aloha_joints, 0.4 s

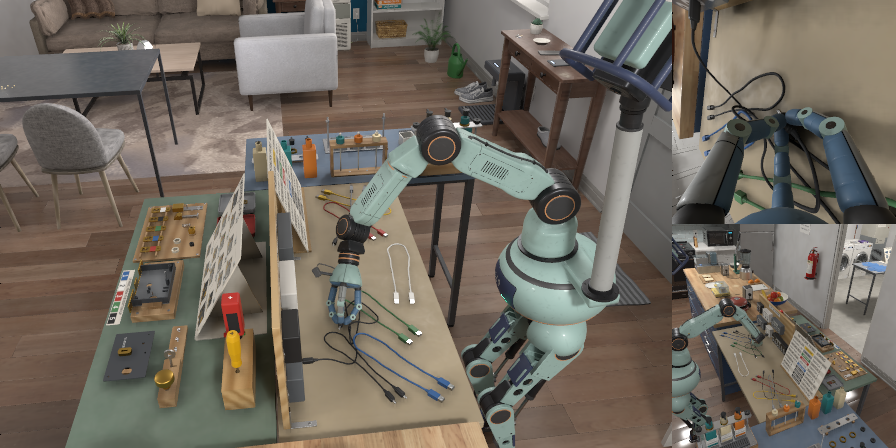R joints 5 49 92 73 49 44, 582 127 880, 23 70 -68, -21 -65 -73, 4, tips 0 -5 145, 11 4 146, -12 4 146. Torso joints 293. Base. Camera 706 1237 1965, -9 -82 -57, -99 12 -2
[0.086, 0.849, 1.610, 1.274, 0.851, 0.770, 0.03, 0.000, -0.005, 0.145, 0.011, 0.004, 0.146, -0.012, 0.004, 0.146, 0.293, 0.000, 0.000, 0.000]

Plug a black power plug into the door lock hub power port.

[0.086, 0.791, 1.636, 1.255, 0.859, 0.799, 0.00, 0.000, 0.005, 0.138, -0.008, -0.005, 0.134, 0.007, -0.004, 0.135, 0.293, 0.000, 0.000, 0.000]
